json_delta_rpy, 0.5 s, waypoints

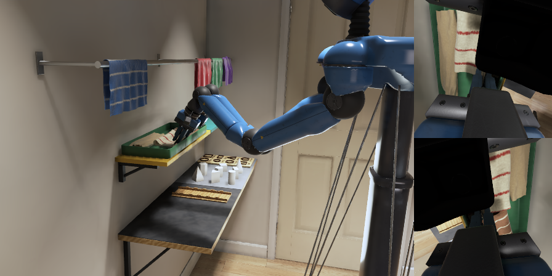R 697 -232 1115, 50 6 -86, 86 -2 50, 9. L 699 -127 1115, 49 -8 -87, -87 1 -50, 9. Base. Camera 201 1339 1468, 24 -95 -22, -97 -25 2

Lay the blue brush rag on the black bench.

{"right": {"position": {"x": 2.9, "y": -0.6, "z": 6.5}, "rotation": {"roll": 0.1, "pitch": 0.0, "yaw": 0.0}, "grip": 0.21}, "left": {"position": {"x": 3.7, "y": 0.2, "z": 6.9}, "grip": 0.22}, "base": {"forward": -0.2, "left": 0.0, "turn_left": 0.0}}
